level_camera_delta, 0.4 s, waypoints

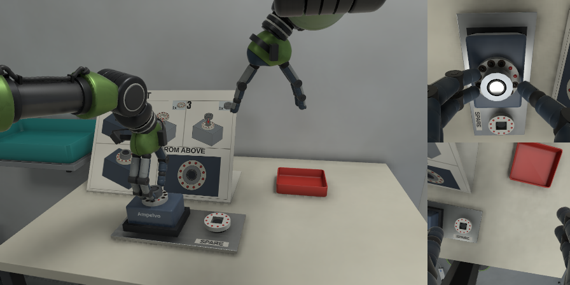R 113 157 666, 1 100 9, 100 -2 7, 126, tips 0 -75 146, 12 74 147, -12 74 147. L -147 318 604, 0 100 0, 34 0 94, 43, tips 0 31 146, 12 -29 147, -12 -29 147. Base. Camera 419, -2 34 94, 100 5 0

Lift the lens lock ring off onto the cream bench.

R500500500 L500500500501500500486t500491500i500508499m500508500 B500500500
